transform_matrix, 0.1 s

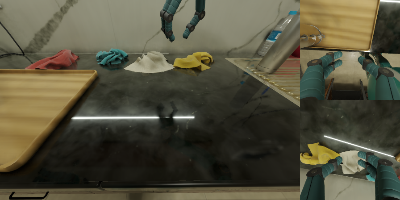R 541 -85 1000, 19 7 -98, -37 93 0, 37, tips 0 -28 145, 12 26 146, -12 27 147. L 274 343 1069, 1 0 -100, 0 -100 0, 38, tips 0 28 145, 12 -27 146, -12 -27 146. Base. Head 0 42. Camera 192 0 1051, 74 0 -67, 0 -100 0
right matrix: -0.910 -0.366 0.195 0.541 -0.359 0.931 0.072 -0.085 -0.208 -0.004 -0.978 1.000; gripper: 0.037; thumb: 0.000 -0.028 0.145; index: 0.012 0.026 0.146; middle: -0.012 0.027 0.147
left matrix: 1.000 0.001 0.010 0.274 0.001 -1.000 0.003 0.343 0.010 -0.003 -1.000 1.069; gripper: 0.038; thumb: 0.000 0.028 0.145; index: 0.012 -0.027 0.146; middle: -0.012 -0.027 0.146
base: 0.000 0.000 0.000
head: -0.001 0.734

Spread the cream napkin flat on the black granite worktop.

right matrix: -0.888 -0.414 0.199 0.545 -0.406 0.910 0.083 -0.088 -0.216 -0.007 -0.976 0.997; thumb: 0.000 -0.028 0.146; index: 0.012 0.027 0.147
left thumb: 0.000 0.029 0.146; index: 0.012 -0.027 0.147; middle: -0.012 -0.027 0.147
